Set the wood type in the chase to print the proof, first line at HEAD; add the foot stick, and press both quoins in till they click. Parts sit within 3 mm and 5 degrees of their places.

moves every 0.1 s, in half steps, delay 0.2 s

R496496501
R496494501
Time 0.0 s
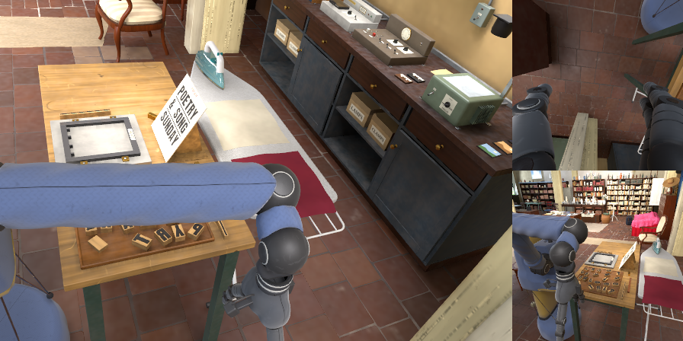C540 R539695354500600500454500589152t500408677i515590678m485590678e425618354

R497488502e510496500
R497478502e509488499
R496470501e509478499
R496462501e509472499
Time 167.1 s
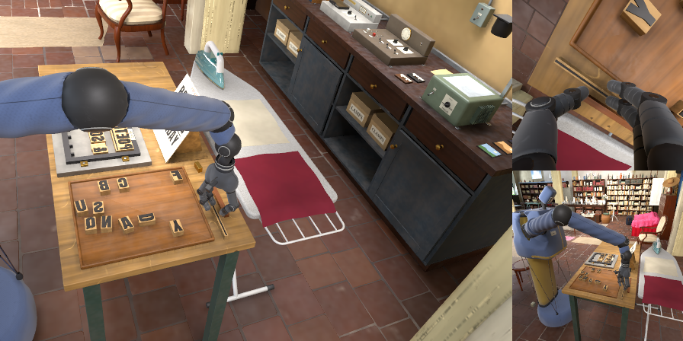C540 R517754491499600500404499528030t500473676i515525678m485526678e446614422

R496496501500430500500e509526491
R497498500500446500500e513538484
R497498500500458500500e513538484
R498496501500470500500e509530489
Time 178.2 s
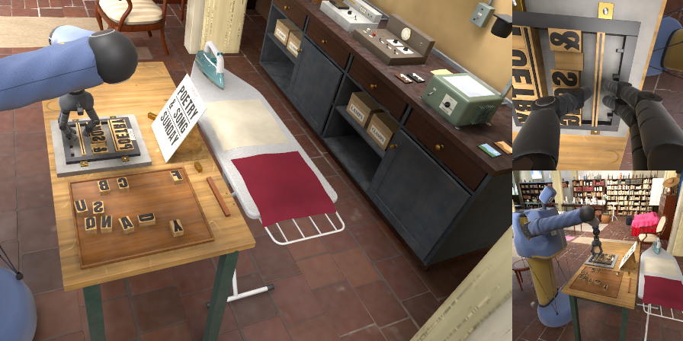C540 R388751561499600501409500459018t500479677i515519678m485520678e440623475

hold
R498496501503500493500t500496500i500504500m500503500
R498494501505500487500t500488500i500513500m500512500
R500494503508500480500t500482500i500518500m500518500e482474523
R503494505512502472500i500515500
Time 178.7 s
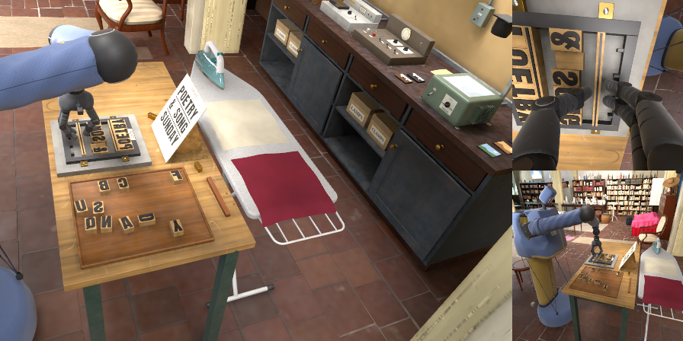C540 R388751561502600502409503459022t500477677i515521678m485522678e439622476

R503492505513502466500
R504492502513500466500e455450551
R502494503510500473500e453444548
R501496502507500483500e462458534
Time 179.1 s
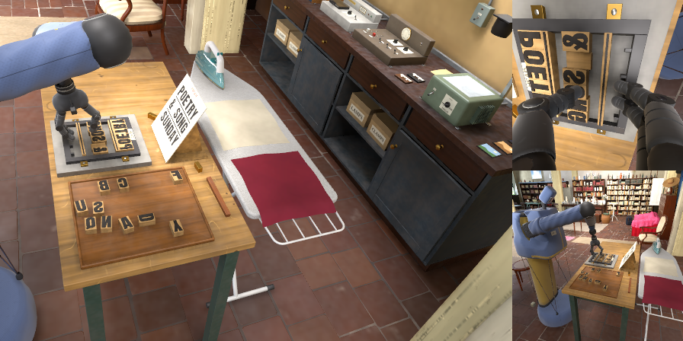C540 R389749562523597510411525461055t500461677i515538678m485538678e432613486

R501508502
R500518500
R501520502
R501516502
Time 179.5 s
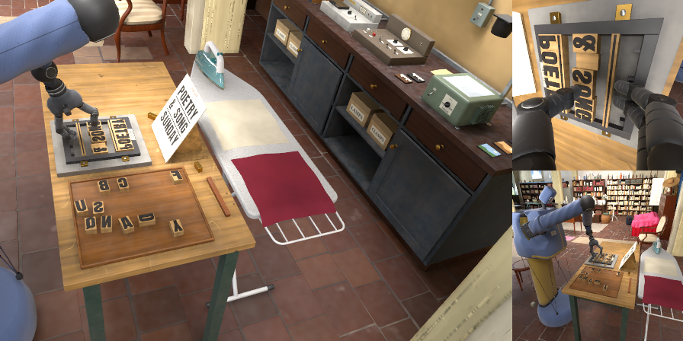C540 R390750562533593514415536462056t500460677i515539678m485538678e427609491

R498512501
R500506503
R502502503
R508502504e504500495
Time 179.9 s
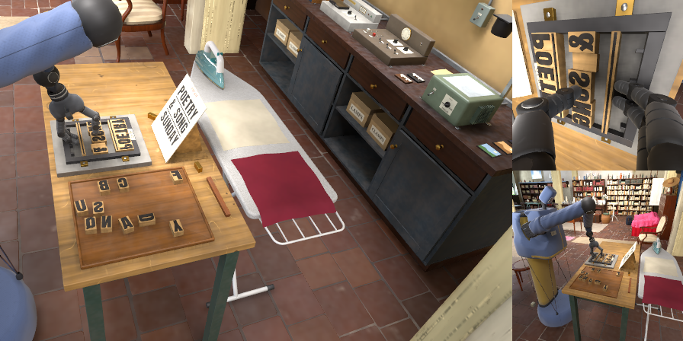C540 R391754562533593514414536462055t500460677i515537678m485538678e428611492

R519500509
R526498513
R530498515
R531498517
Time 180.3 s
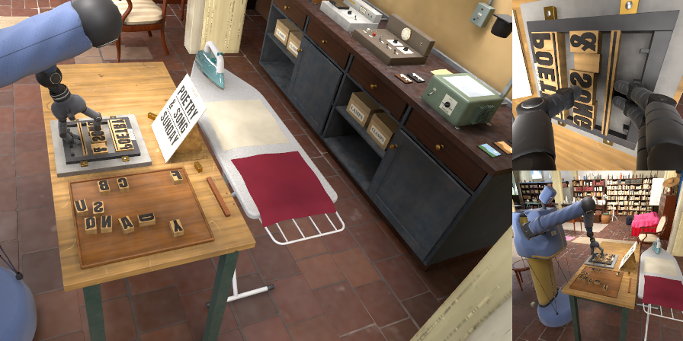C540 R394754564533593514414536462055t500460677i515538678m485538678e429611490

R531498517
R528498515
R520498511
R510498508
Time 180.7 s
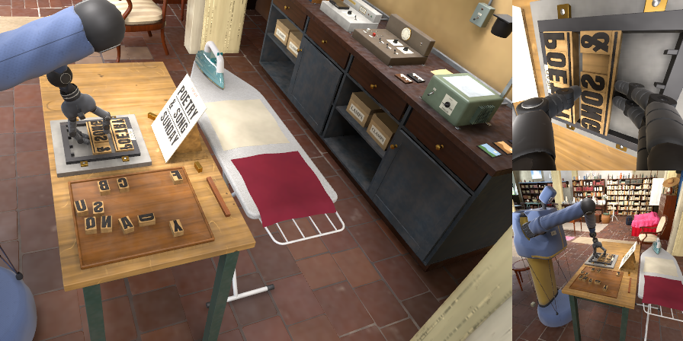C540 R402754567533593514414535462056t500460677i515539678m485539678e431612487

hold
R501498502
hold
Ri500498500m500498500
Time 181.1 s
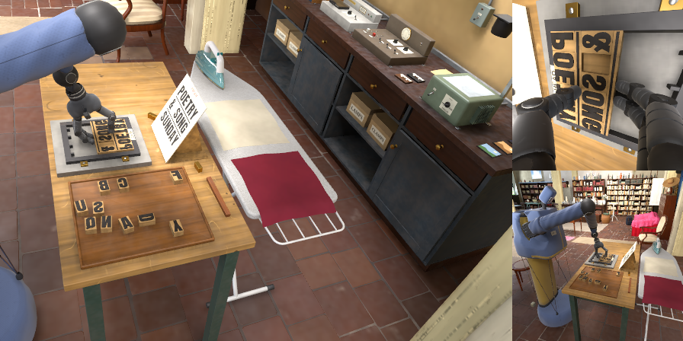C540 R404754568533594514414535462057t500460677i515540678m485540678e431613487

R498498501t500499500
R496494501
R493490500502502499500
R493484500i500497499
R496480501i500498499m500498499
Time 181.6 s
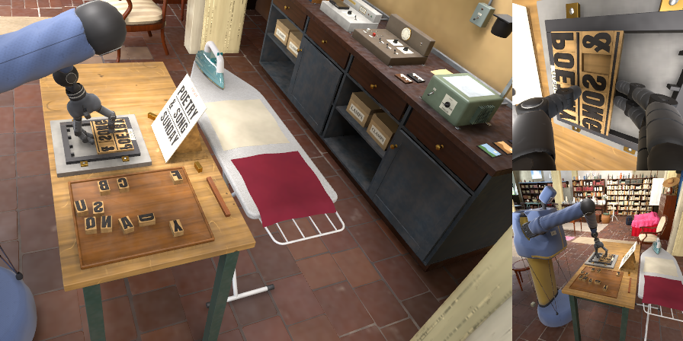C540 R403754568533593514414536463058t500460677i515540678m485540678e431612486

R497472500i500500499m500499500e496480491
R497470500i500501500m500501500
R499476496500496500500m500501500
R502488486500492500500
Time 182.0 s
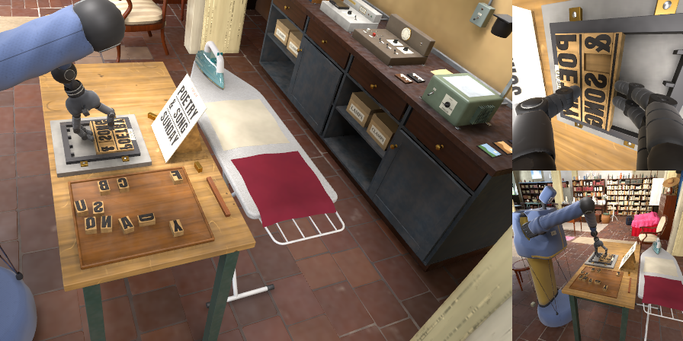C540 R403748568533593515414536463056t500459677i515538677m485538678e430608485

R508494465498482501500
R513496445498472504500e532492417
R520496420495462506500e534482388
R524496402495452506500e541490356
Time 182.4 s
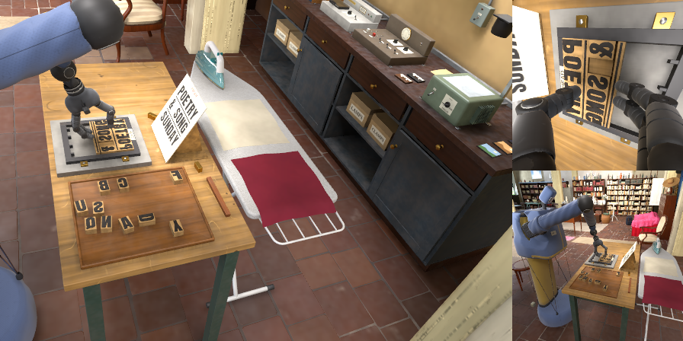C540 R404747562531594517418535455057t500459677i515539678m485539678e434606474

R525498397493448507500e546506336
R528498397493448507500e538514332
R528498397493448507500e527516332
R528498390490444507500e517516332
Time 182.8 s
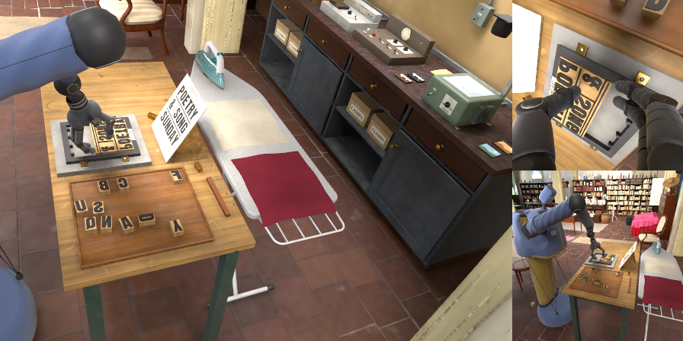C540 R410747539518596522441529425057t500459677i515539678m485539678e441605443

R529498384489440505500e505516336
R532496378488438504500e492514339
R534496378487438502500e484510355
R532498382488440501500e477506372
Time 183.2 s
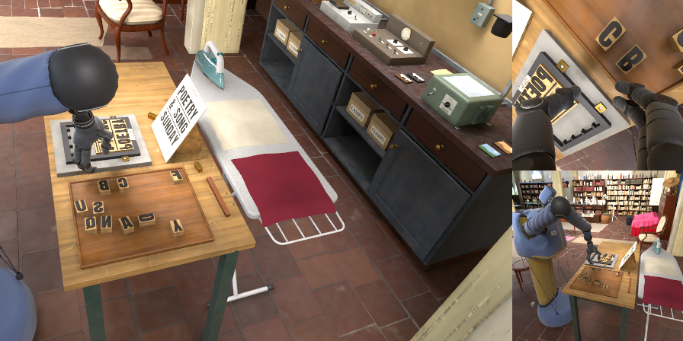C540 R417747514505598520477521405057t500459677i515539678m485539678e442607408

R528502393488444501500e479512393
R521510412490454500500e490544409
R517516434492466499500e501566428
R512518455493476497500e504560451
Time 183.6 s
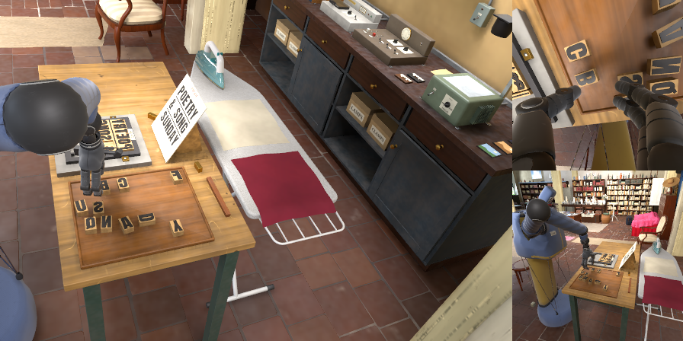C540 R422748491497599514517515403057t500459677i515539678m485539678e437611384

R507514475494486499500e504538475
R501506492e503518490
Re502508496
R497498502499500498500
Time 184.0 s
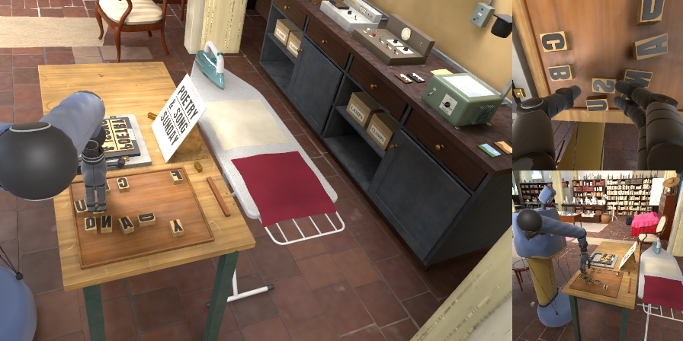C540 R424751484496599511529512405057t500459677i515539678m485539678e438620377

hold
R498502501499500498500
R500512500499498498500
R498520501498496497500
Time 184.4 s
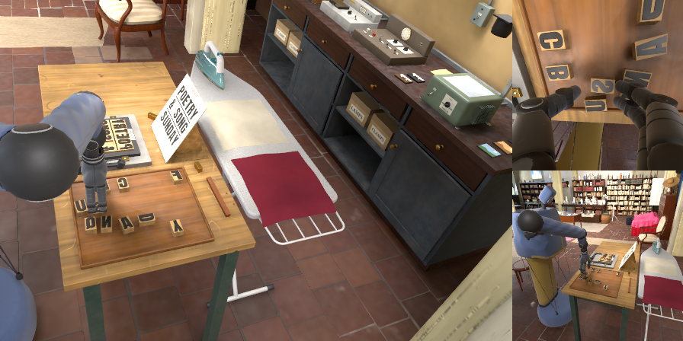C540 R424751484497599511529511405057t500459677i515539678m485539678e438620378

R498520501
R498516501
R497508500
R497502502
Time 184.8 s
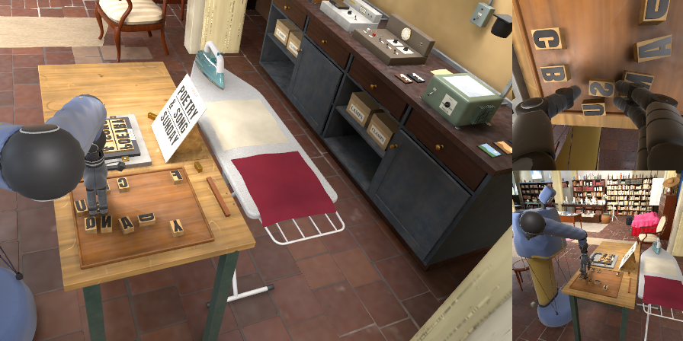C540 R425756484498600509531510405056t500459677i515539678m485538678e440622380

R496500505
R494500509m500502501
R493498515
R493496517
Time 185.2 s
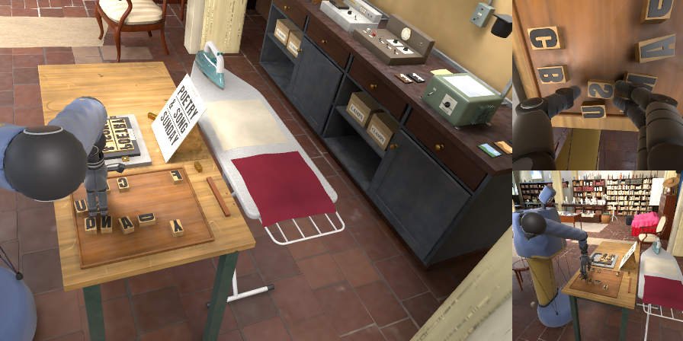C540 R424757484498600509531510405057t500459677i515539678m485538678e441623381

R493496517
R491498516m500499500
hold
R496496505
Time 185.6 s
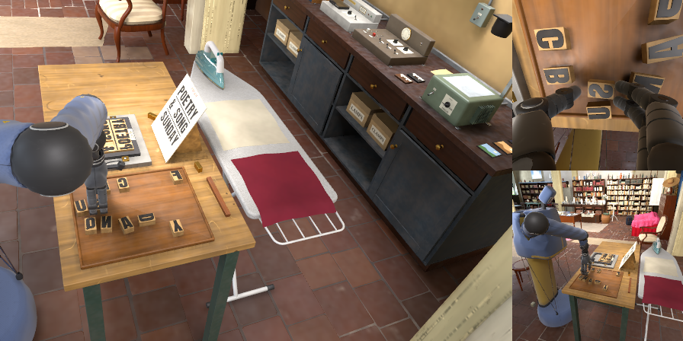C540 R423757488498600509531510405057t500459677i515539678m485540678e442622385

R497490500
R499484496
R499482496496500498500e495482503
R499482498490500497500
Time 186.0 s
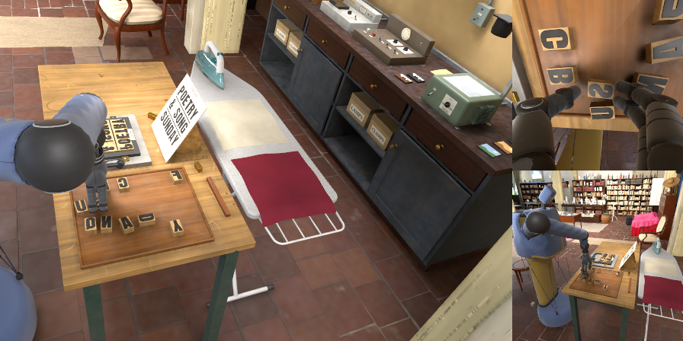C540 R423756488498600510531510405057t500459677i515539678m485539679e441622384

R497484500485500496500
R499488498485500496500
R499492498490500497500
hold
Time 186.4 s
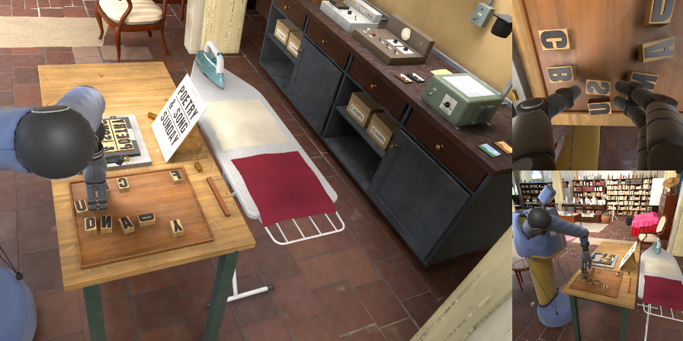C540 R424752487500600501531501405057t500459677i515539678m485539679e442616392

hold
hold
R496498505
R496498508
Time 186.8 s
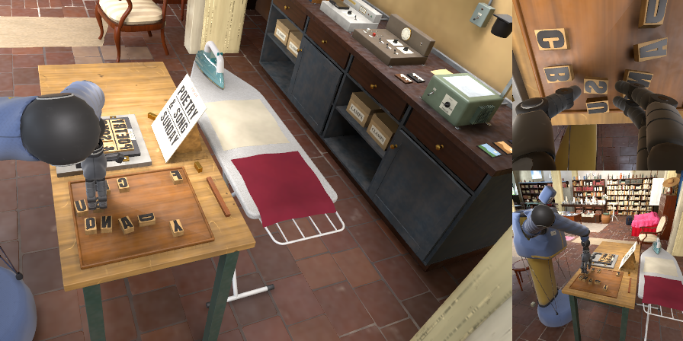C540 R424752486501600500531500405057t500459677i515539678m485539679e442615393

R495506506
R497518502
R497528500
R498530501
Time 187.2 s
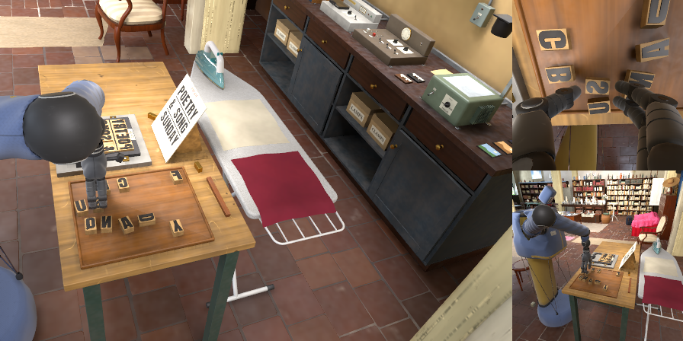C540 R423753487501600500531499405057t500459677i515539678m485539679e443616395

R497522502
R497512502
R496506501
hold
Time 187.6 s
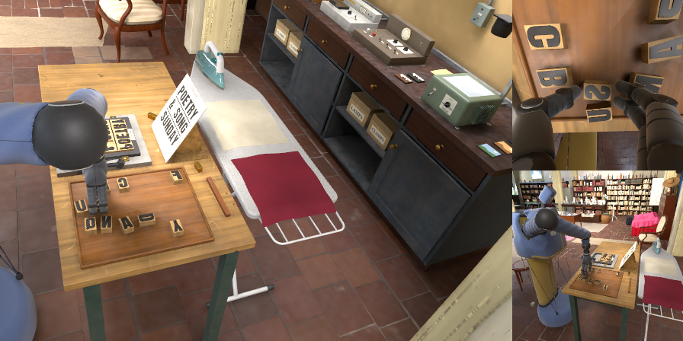C540 R423759487501600499531499405057t500459677i515539678m485539679e444620397

hold
hold
Rt500509500i500492501m500494500
Rt500511500i500490501
Rt500505500i500495500m500494500
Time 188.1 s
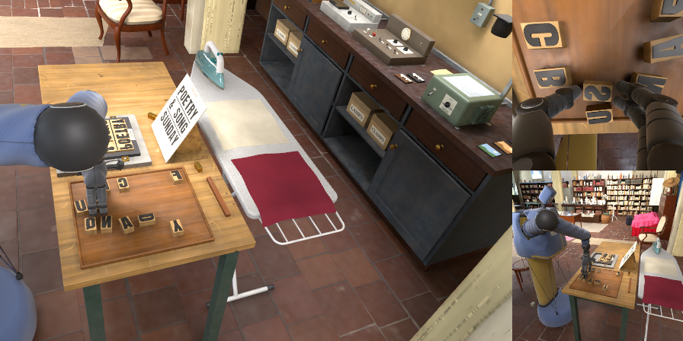C540 R423760487501600500531499405057t500460677i515539678m485539679e445621396

Rm500498499
Rt500505498i500495498m500496498
Rt500510497i500493498m500494498
Rt500512497i500491498m500492499
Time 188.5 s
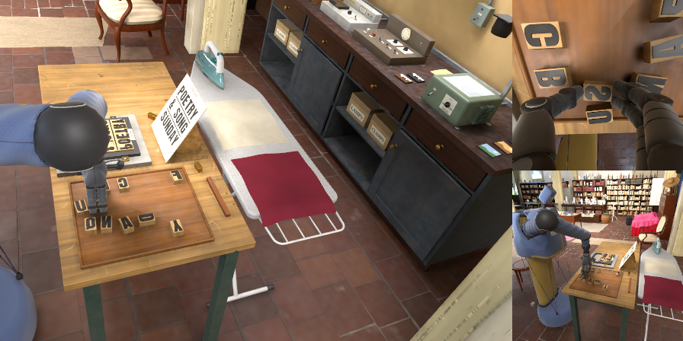C540 R423760487501600500531499405047t500464677i515534678m485535678e445621396

hold
R498492501
R498484501
R497472502501500502500e490484490
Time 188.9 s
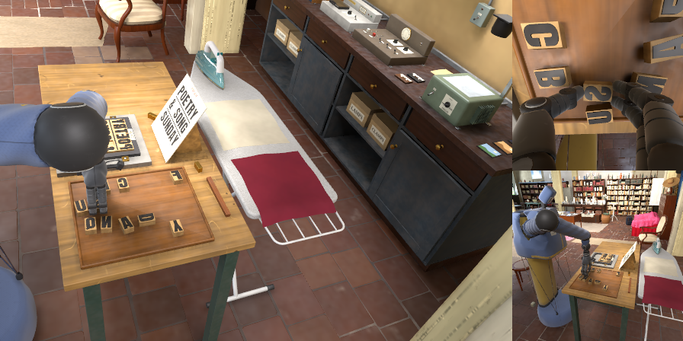C540 R423760487501600500531499405046t500466677i515534678m485534678e444620396

R495460506501502502500
R488452521503514500500
R477454540503530500500
R467464565506548501500
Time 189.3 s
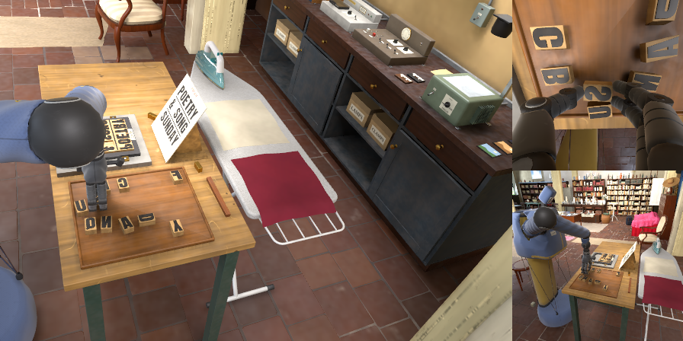C540 R423753488500600501529501404046t500466677i515534678m485534678e443616395

R458478586508562501500e510496564
R451490598510570500500e518514578
R451496600510572498500e521526586
R450498596512572496500e513520596
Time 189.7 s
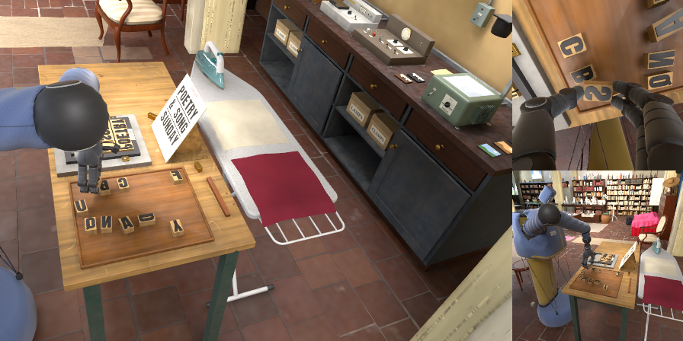C540 R416747504501600505491505401046t500466677i515534678m485534678e445614410

R450498596511572495500e506506613
R450498596511572495500e496500627
R450498596510570493500e488496636
R451500590507566493500e478496640
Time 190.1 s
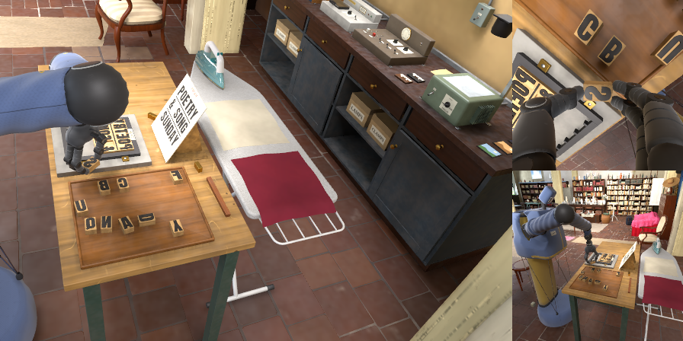C540 R406747525509599510441513420046t500466677i515534678m485534678e446615436

R459500577505558494500e474496623
R470502555504540495500e479502588
R483500531502524496500
R491500511
